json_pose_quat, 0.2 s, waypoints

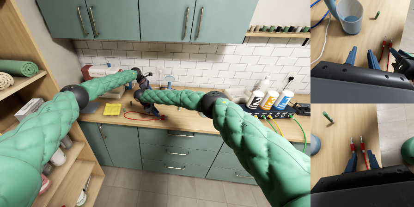R 902 72 64, 7 -58 -81, -99 -11 0, 32. L 1067 132 145, 6 -57 -82, -100 -10 0, 32. Base. Head 6 38. Camera 158 12 753, 78 8 -62, 10 -99 0
{"right": {"position": [0.902, 0.072, 0.064], "rotation": [0.202, 0.708, -0.637, 0.229], "gripper": 0.032}, "left": {"position": [1.067, 0.132, 0.145], "rotation": [0.201, 0.706, -0.641, 0.224], "gripper": 0.032}, "base": [0.000, 0.000, 0.000], "head": [0.103, 0.655]}

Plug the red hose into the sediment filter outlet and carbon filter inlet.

{"right": {"position": [0.902, 0.067, 0.060]}, "left": {"position": [1.067, 0.133, 0.145]}, "head": [0.101, 0.655]}
